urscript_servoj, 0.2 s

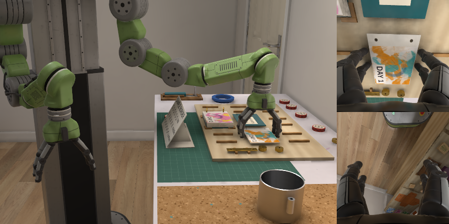R joints -10 -32 65 80 119 149 39, 404 -140 30, 0 0 -100, 0 100 0, 126, tips 18 -74 147, 18 74 147, -18 74 147, -18 -74 147. L joints 44 8 48 52 129 136 -31, 431 532 26, 0 0 -100, 45 89 0, 107, tips 18 62 147, 18 -61 147, -18 -62 147, -18 61 146. Torso joints 671. Base. Camera 1339 -315 490, -84 45 -31, 47 88 0
servoj([-0.1750, -0.5598, 1.1423, 1.3964, 2.0715, 2.6081, 0.6759]) # right
rq_move(0) # right
set_thumb([0.018, -0.074, 0.147]) # right
set_index([0.018, 0.074, 0.147]) # right
set_middle([-0.018, 0.074, 0.147]) # right
set_ring([-0.018, -0.074, 0.147]) # right
servoj([0.7628, 0.1331, 0.8299, 0.9031, 2.2543, 2.3704, -0.5432]) # left
rq_move(39) # left
set_thumb([0.018, 0.062, 0.147]) # left
set_index([0.018, -0.061, 0.147]) # left
set_middle([-0.018, -0.062, 0.147]) # left
set_ring([-0.018, 0.061, 0.146]) # left
set_torso([0.671])
set_base([0.000, 0.000, 0.0000])

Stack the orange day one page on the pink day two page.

servoj([-0.1754, -0.5592, 1.1433, 1.3950, 2.0706, 2.6091, 0.6755]) # right
servoj([0.7624, 0.1287, 0.8274, 0.9091, 2.2576, 2.3642, -0.5386]) # left
rq_move(49) # left
set_thumb([0.018, 0.058, 0.147]) # left
set_index([0.018, -0.058, 0.147]) # left
set_middle([-0.018, -0.058, 0.147]) # left
set_ring([-0.018, 0.058, 0.146]) # left
